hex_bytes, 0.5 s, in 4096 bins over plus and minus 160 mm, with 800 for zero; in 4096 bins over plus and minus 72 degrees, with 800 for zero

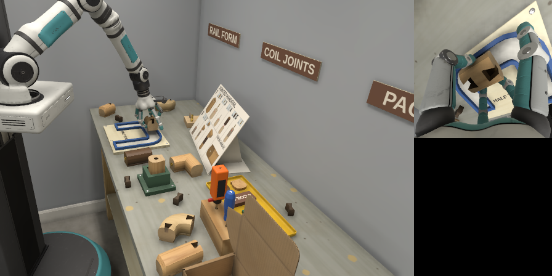R -237 666 1455, 18 98 9, -89 20 -42, 56, tips 0 -37 146, 90 -29 145, 20 30 146, -21 29 146, -89 -29 145. Base. Camera 1520, 3 45 89, 100 -7 0

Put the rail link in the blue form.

7FE8398FE7F97FF800BCB80080080080080080080F7F2801800800800800800800800800800
